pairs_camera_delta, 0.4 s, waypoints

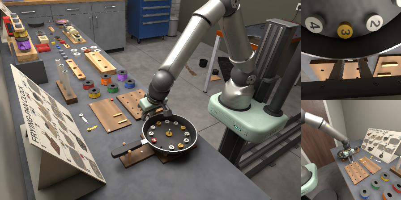R -14 69 901, -26 61 75, -80 30 -51, 30. Camera 600, 6 -82 -57

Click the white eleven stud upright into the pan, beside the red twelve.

position x=+0 y=+9 z=+7 rotation rx=+0.0 ry=-0.3 rz=+0.3
